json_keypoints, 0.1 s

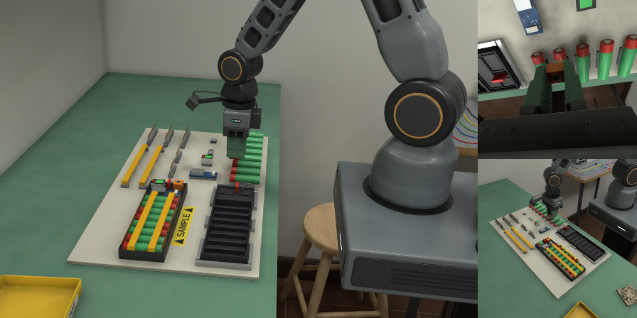R 390 -154 73, 0 -1 -100, 3 -100 1, 19. Base. Camera 291 849 559, 8 -89 -45, -99 -11 5
{"arm": {"points": [389.9, -153.0, 193.0, 389.5, -134.3, 72.9, 390.7, -173.2, 73.1]}, "base": [0.0, 0.0, 0.000]}

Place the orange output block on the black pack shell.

{"arm": {"points": [369.4, -104.7, 191.9, 369.1, -94.8, 71.9, 369.7, -114.7, 71.9]}, "base": [0.2, 0.0, 0.000]}
